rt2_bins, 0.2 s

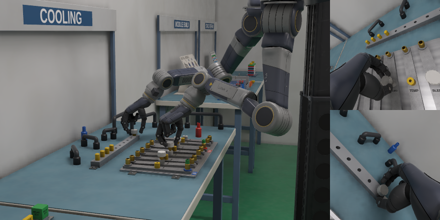R 572 -166 43, 1 0 -100, 100 3 1, 35, tips 15 22 124, 23 71 125, 7 72 126, -10 40 66, -21 39 60. L 420 92 60, 0 0 -100, -98 -18 0, 18, tips 15 -30 124, 24 -62 125, 6 -64 125, -10 -43 56, -22 -42 51. Base. Camera 379 1584 440, 4 -98 -18, -100 -4 0

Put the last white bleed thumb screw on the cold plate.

0 129 128 129 128 128 128 163 128 128 128 128 128 128 128 128 128 128 128 128 128 128 128 128 128 128 128 128 128 247 128 128 128 128 128 128 128 128 128 128 128 128 128 128 128 128 128 128
